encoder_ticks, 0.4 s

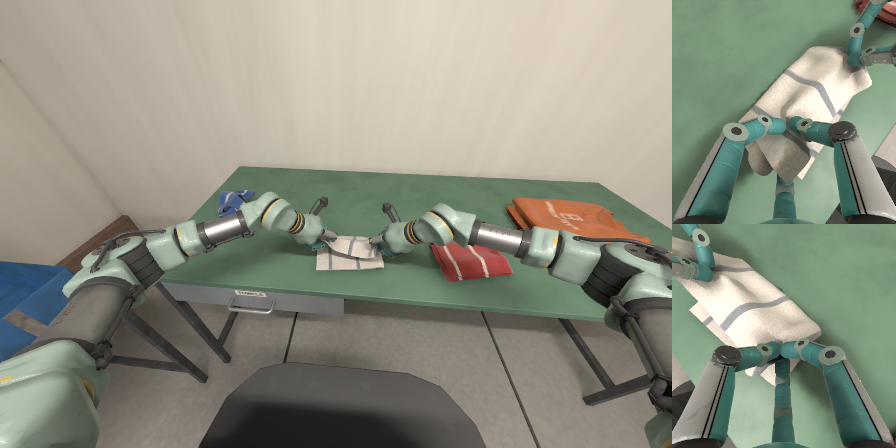R joints 80 38 -94 97 -126 48 -52, 618 -80 875, 45 48 -75, 37 -87 -33, 3, tips 0 -12 143, 7 0 141, -9 3 142. L joints 69 36 -76 96 -131 61 -64, 619 75 884, 45 -49 -75, -38 -86 34, 6, tips 0 14 144, 8 -2 142, -10 -4 143. Torso joints 334. Base. Head 5 40. Camera 112 7 1378, 76 7 -65, 9 -100 0
2958,2475,980,3148,620,2594,1456,3,0,-12,143,7,0,141,-9,3,142,2838,2463,1184,3144,560,2742,1321,6,0,14,144,8,-2,142,-10,-4,143,334,0,0,2048,2104,2504

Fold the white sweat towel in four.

2943,2490,981,3169,607,2578,1460,23,0,11,127,-20,-12,117,21,-12,116,2822,2476,1187,3165,558,2726,1321,25,0,-12,127,-22,13,116,22,13,116,334,0,0,2048,2104,2504
